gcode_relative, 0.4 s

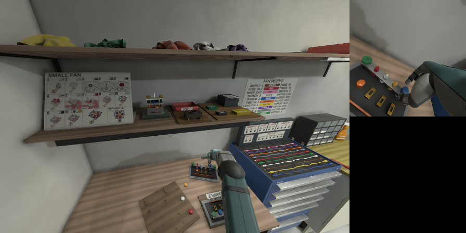R 799 -162 102, 1 0 -100, 97 -23 1, 16, tips 15 25 123, 15 69 124, 7 44 65. Base. Camera 33 168 872, 92 -4 -39, -4 -100 0

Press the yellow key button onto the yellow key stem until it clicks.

G91 G1 X-46.1 Y81.0 Z-13.6 A-0.2 B0.0 C5.9 S22.0
M100 (index) 0.0 1.0 0.6
M100 (middle) 0.0 -0.6 4.8
